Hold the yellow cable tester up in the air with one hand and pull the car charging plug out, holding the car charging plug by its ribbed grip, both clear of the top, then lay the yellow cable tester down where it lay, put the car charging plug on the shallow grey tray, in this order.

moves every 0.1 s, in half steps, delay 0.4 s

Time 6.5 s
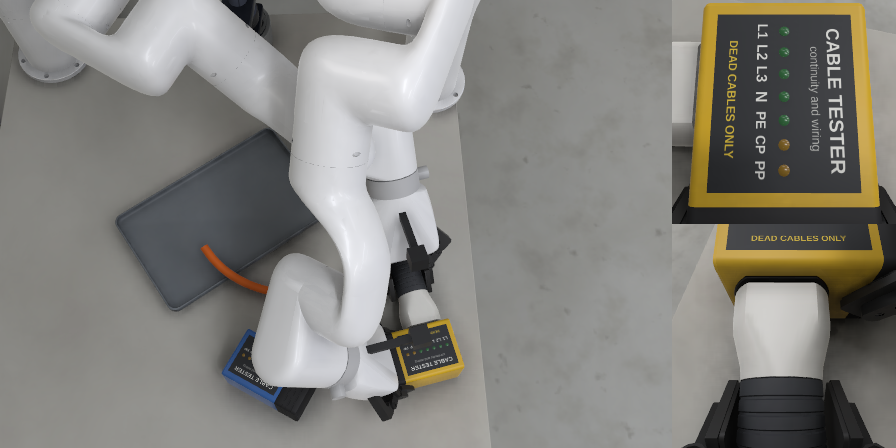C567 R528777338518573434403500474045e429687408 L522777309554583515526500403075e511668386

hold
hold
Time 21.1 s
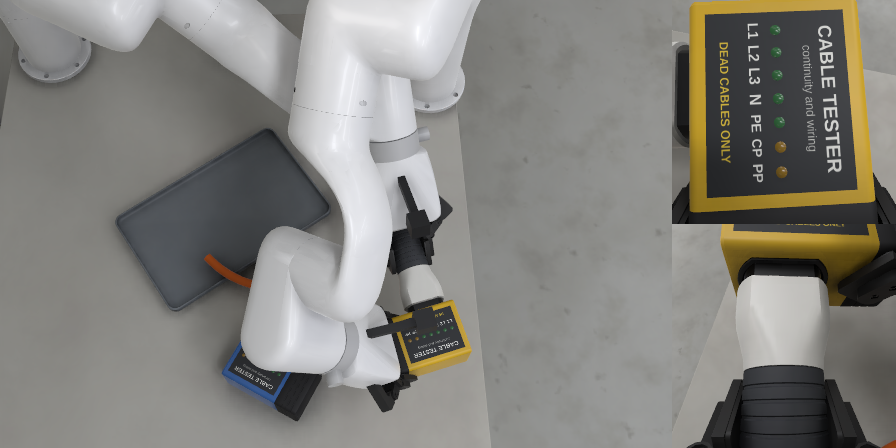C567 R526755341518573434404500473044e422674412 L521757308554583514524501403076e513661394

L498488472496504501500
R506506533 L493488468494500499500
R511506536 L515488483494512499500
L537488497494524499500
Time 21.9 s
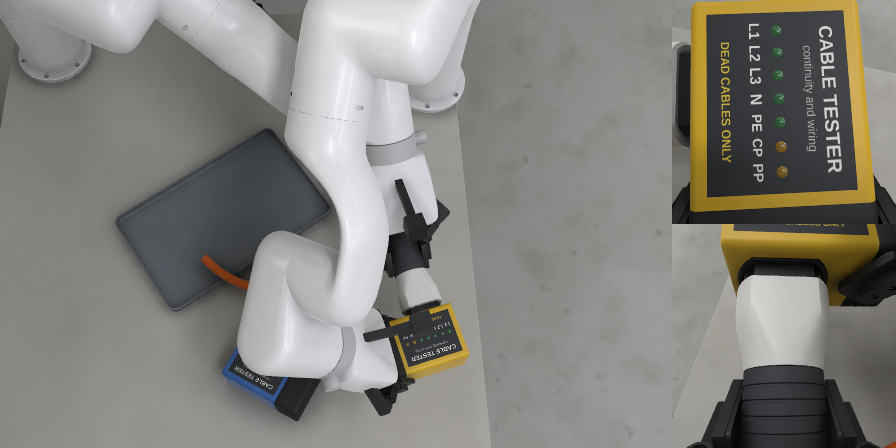C567 R525756341518573434404500473044e422674412 L520757308554583513524500403076e513661393

L517486486494512499500
L491492465496492498460
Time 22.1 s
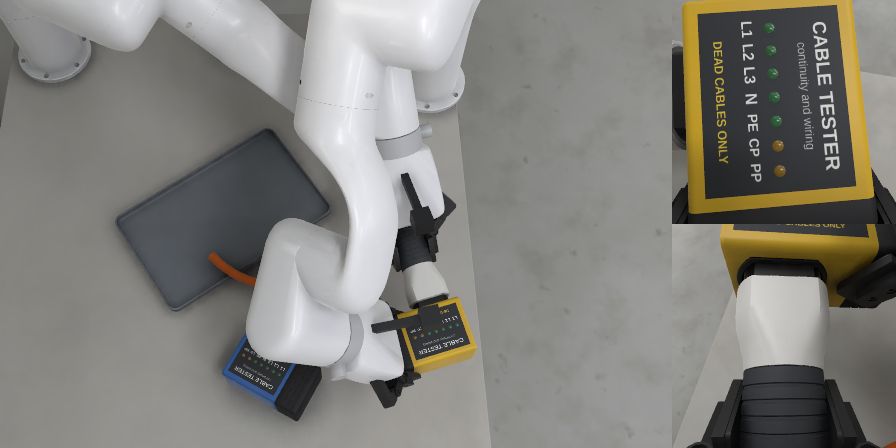C567 R527755342519573434404500472044e423674412 L522756309554583513522500403078e514660395

L505490475497506499490
L531488496497524499490
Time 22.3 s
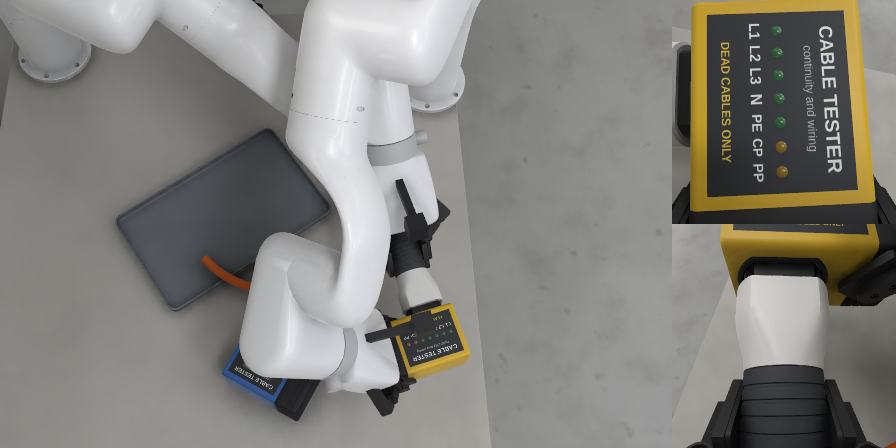C567 R525756341518573434404500473044e422674412 L521757308554583514524501403076e513661393

L519486485494512499490
R499510530 L488490465494492499490
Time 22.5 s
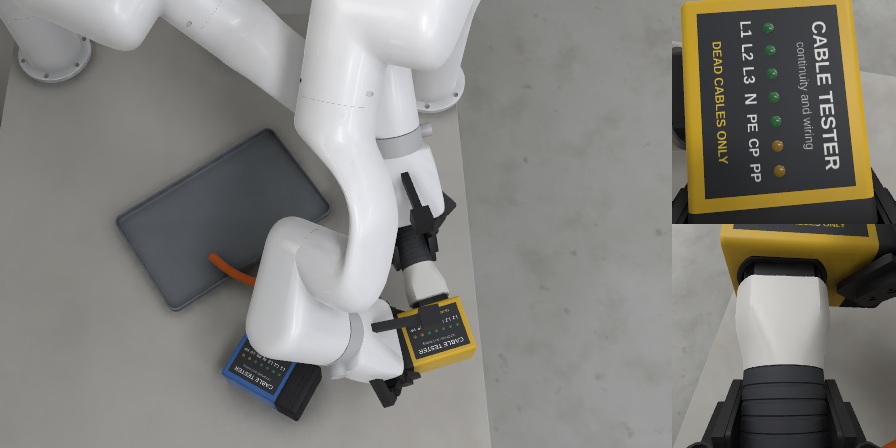C567 R527755342519573434404500472044e423674412 L522756309554583512522500402078e514660395

L503492476497506499490
R510504539 L533490494497524499460
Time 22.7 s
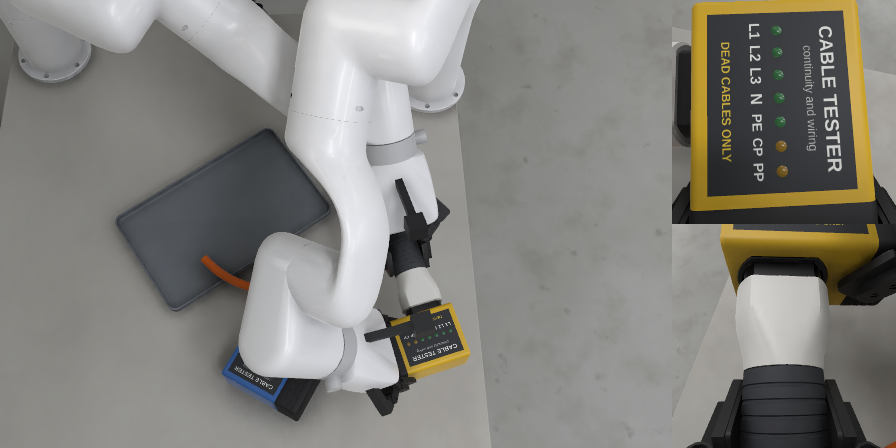C567 R525756341518573434404500473044e422674412 L521757308554583514524501403076e513661393

L519486485496510498490
R500508529 L491492465496490498460
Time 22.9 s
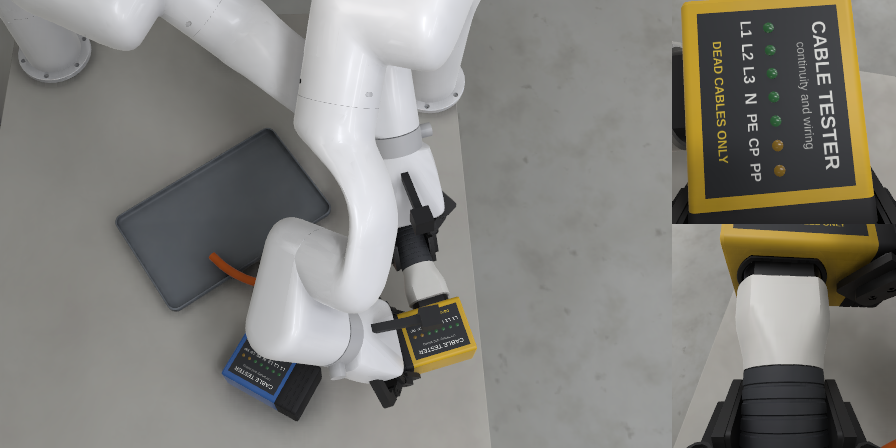C567 R527755342519573434404500472044e423674412 L522756309554583512521500402078e514660395

L503490476497504499490
R513504540 L531488496496524501490
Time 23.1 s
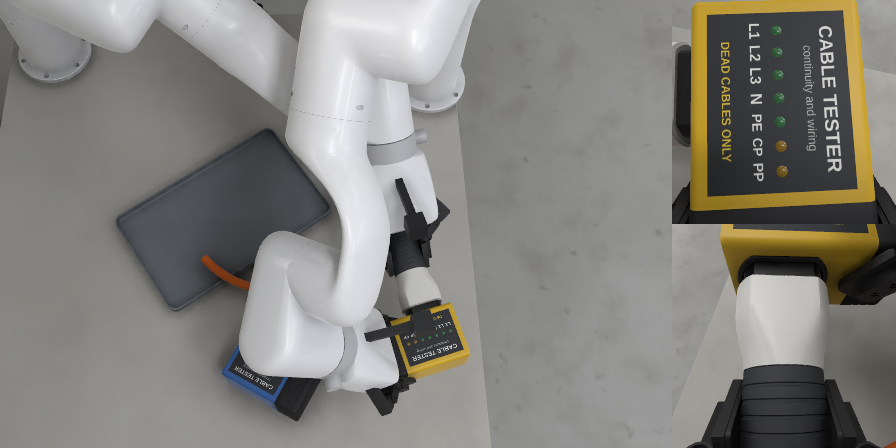C567 R525756341518573434404499473044e422674412 L521757308554583514524500403076e513661393

L517484486494510499490
L489490466496490498490
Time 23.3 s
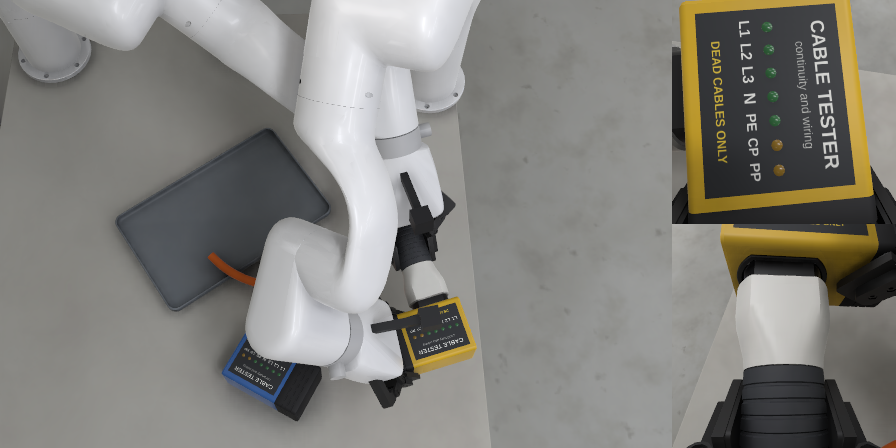C567 R527755342519573434404500472044e422673412 L522756309554583512522500402078e514660395

L501492477497504499500
R512504538 L529488497497522499500
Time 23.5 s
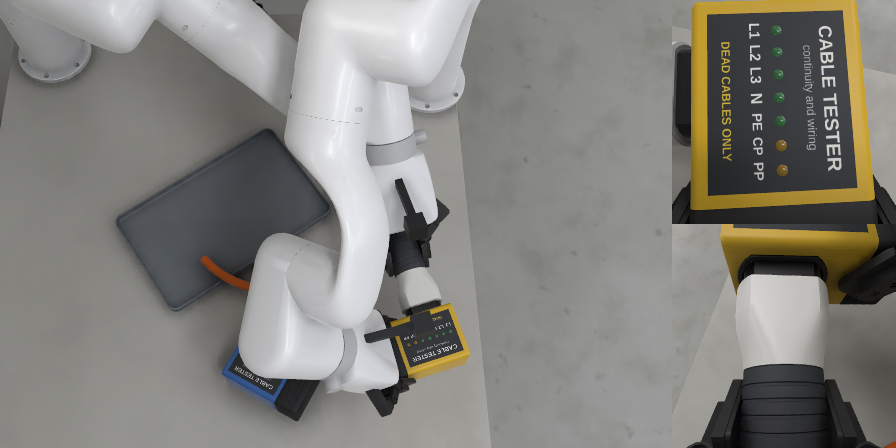C567 R525756341518573434404499473044e422674412 L521757308554583514524501403076e513662393

L517486486497510499500
L488490465496494498500
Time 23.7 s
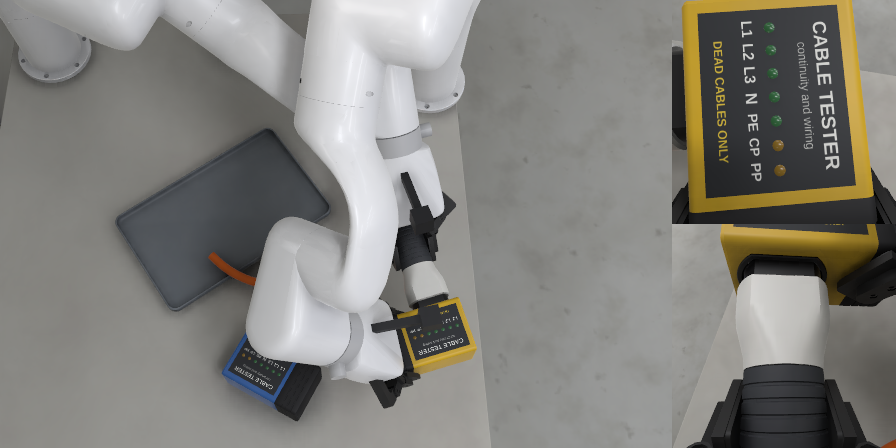C567 R527755342519573434404500472044e423674412 L522756309554583512522500402078e514660395

L503490476496506498500
R510504539 L529490497497522499500
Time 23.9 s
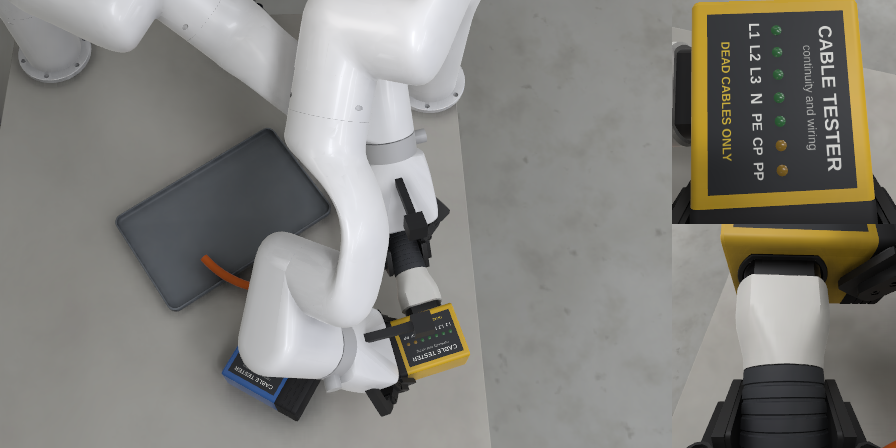C567 R525756341518573434404499473044e422673412 L521757308554583514524500403076e513662393

L517488486496508501500
R499506527 L488490465494492499500
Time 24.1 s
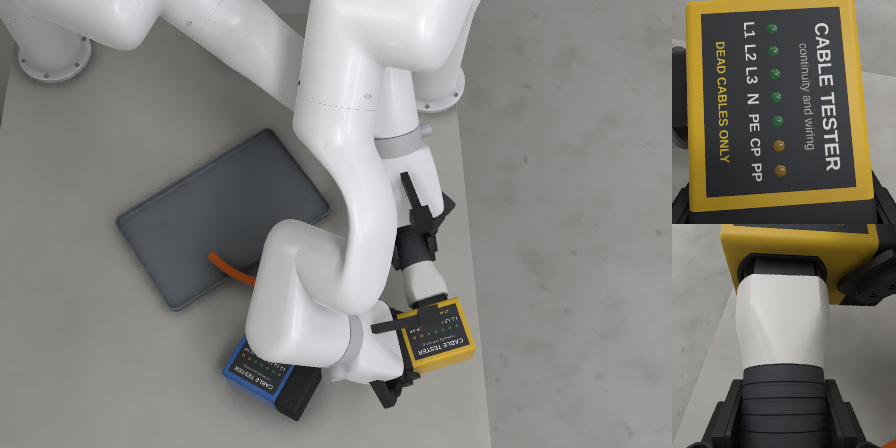C567 R527755342519573434404500473044e423674412 L522756309554583513523500403077e514660394

L501490477496506498500
R512504538 L528488498497522499500
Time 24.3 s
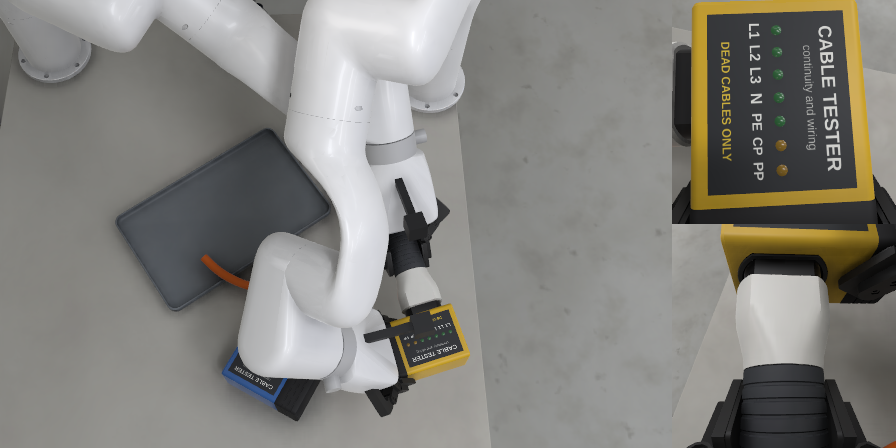C567 R525756341518573434404500473044e422673412 L521757307554583514524500403076e513662393

L515488487497508499500
R499506527 L488490465497492499500
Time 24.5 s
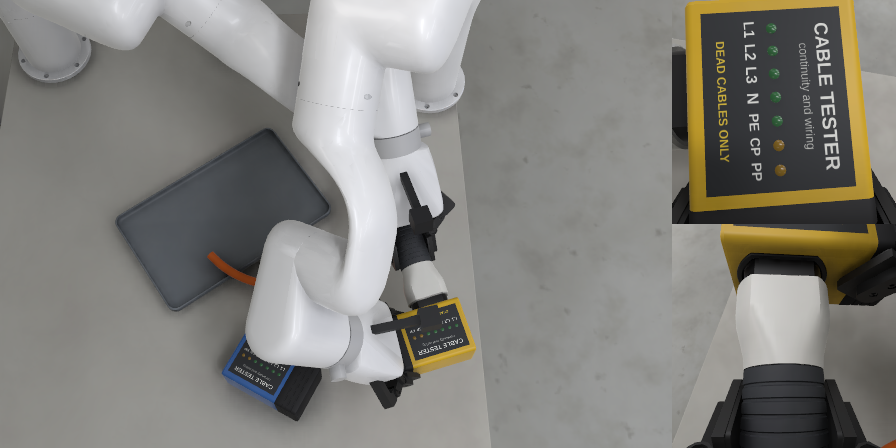C567 R526755342519573434404500472044e422673412 L522756309554583513523500403077e514660394

R499508527 L501492477496506498500
L529488497494522499500
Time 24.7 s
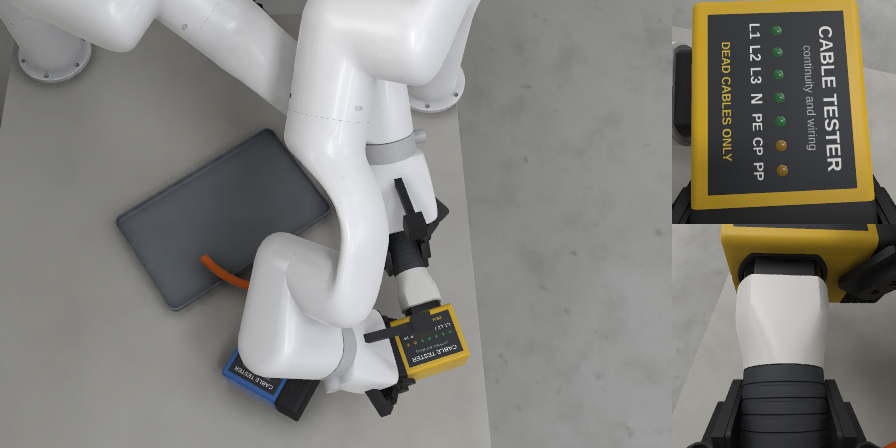C567 R525756341518573434404500473044e422673412 L520757307554583514525500403076e512662393

L518488487497508499500
R502506528 L489492466497492499500
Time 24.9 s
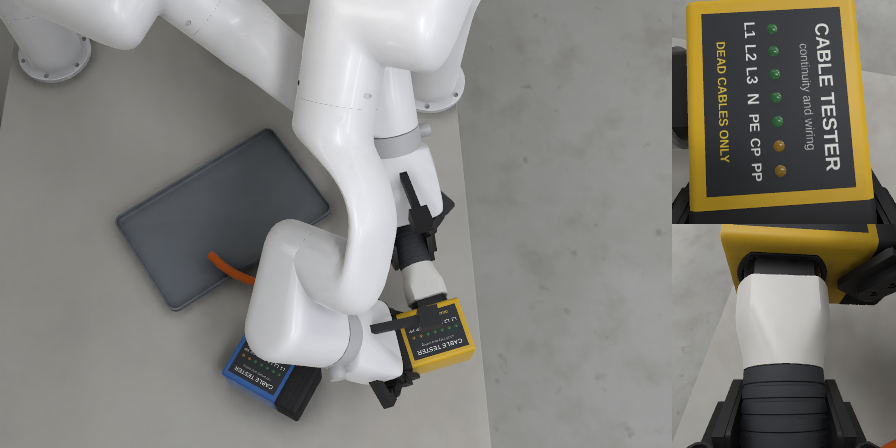C567 R526755342519573434404500473044e422673412 L522756308554583513523500403077e513660394

L501490477496506498500
R512504538 L528488498496522498500
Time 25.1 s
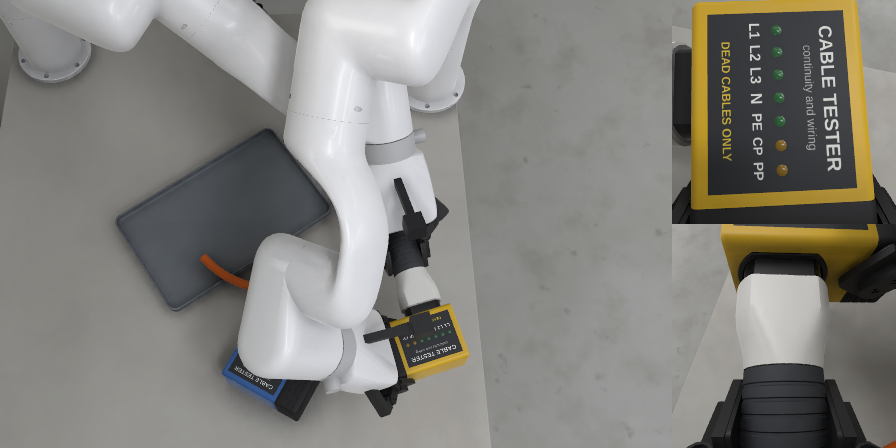C567 R525756341518573434404500473044e422673412 L520757307554583514525500403076e512662393

L516488489497508499500
R499506527 L489490466497492499500
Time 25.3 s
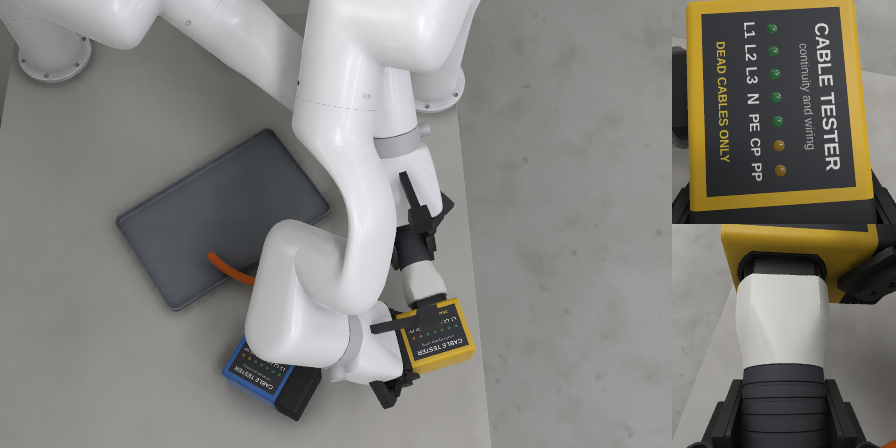C567 R526755343519573434404500472044e422673412 L522756308554583513524500403077e513660394

R501506526 L502490479497506499500
L528490498497522499500
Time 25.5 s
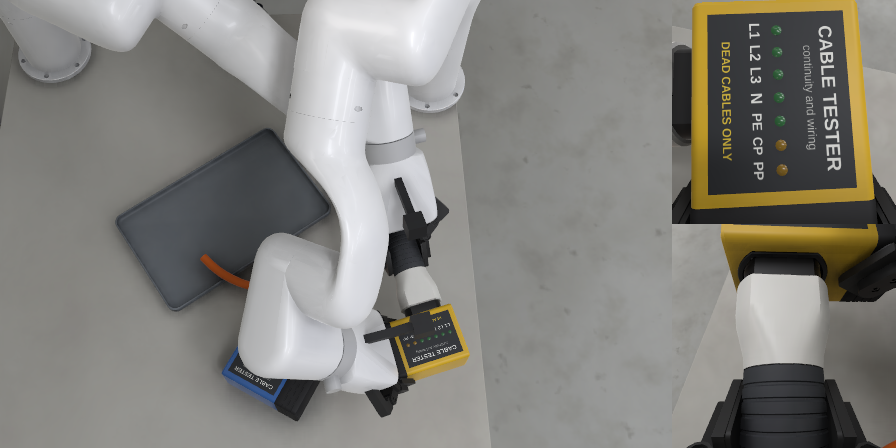C567 R525756341518573434404499473044e422673412 L520757307554583514525500403076e512662393

L515490490496508498500
R498504518 L483492475497490499500
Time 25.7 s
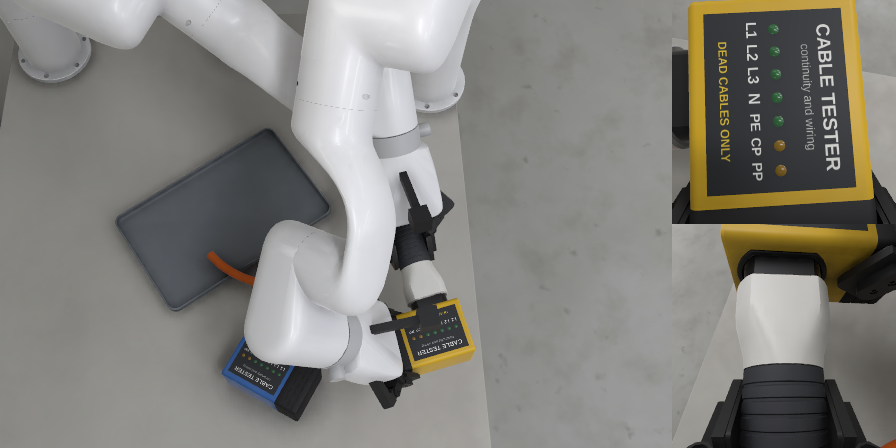C567 R526756343519573434404500473044e422673412 L522756308554583513523500403076e513660394

L488498494500498500500
L523498516501518497490
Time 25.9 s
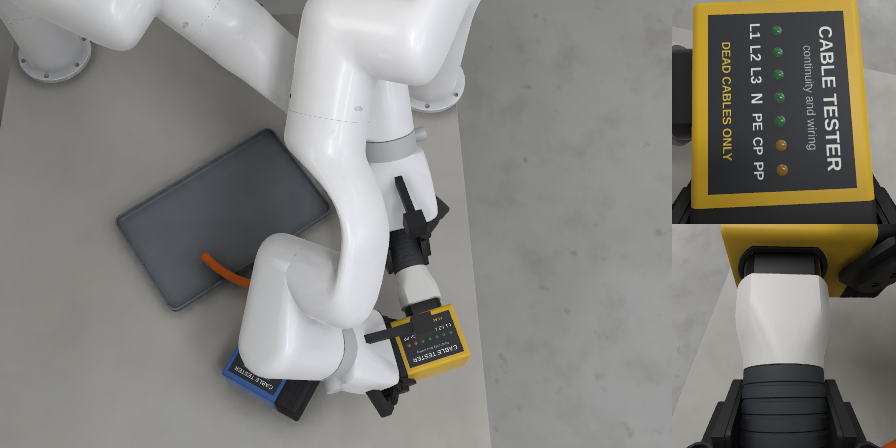C567 R525756342518573434404500473044e422673412 L521756307554583514524500403076e512662393

L512496504499504498500
R498500501498500501500 L473496485500482500500
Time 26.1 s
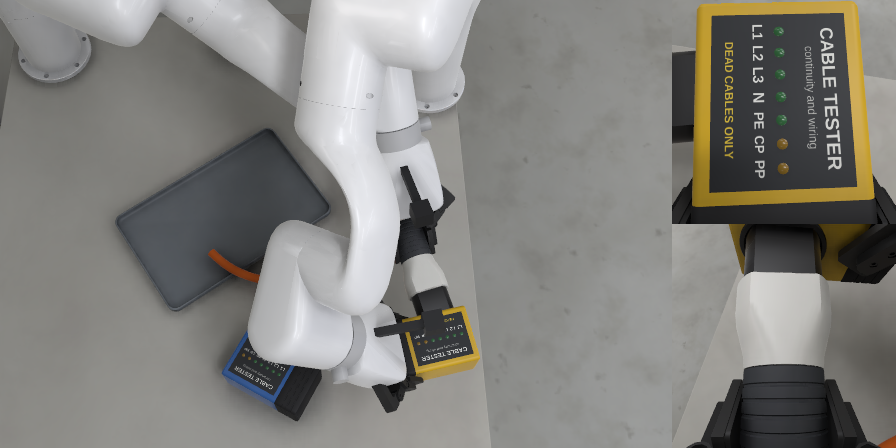C567 R527757346519574436404500472044e422673413 L524755306555583510520498402075e514660395

L482498495502496499500
R502498503 L527500515501518497500
